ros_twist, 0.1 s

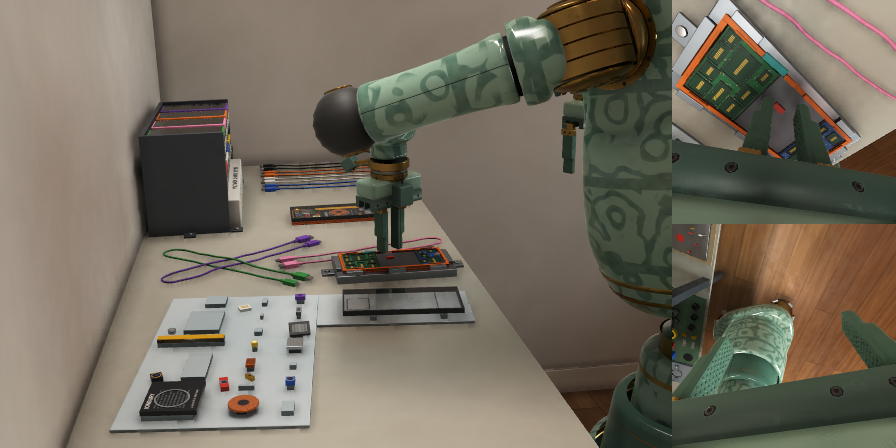R 379 -255 890, -1 0 -100, 0 -100 0, 110. L 487 173 802, 0 0 -100, -4 -100 0, 22. Base. Camera -504 1121 1285, 73 -61 -31, -65 -76 -3

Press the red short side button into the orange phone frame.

right_twist: {linear: {x: 0.000, y: 0.000, z: 0.000}, angular: {x: 0.00, y: 0.00, z: 0.00}}
right_gripper: {position: 0.110}
left_twist: {linear: {x: -0.005, y: 0.007, z: 0.005}, angular: {x: 0.00, y: 0.00, z: 0.70}}
left_gripper: {position: 0.022}
cmd_vel: {linear: {x: 0.000, y: 0.000}, angular: {z: 0.00}}
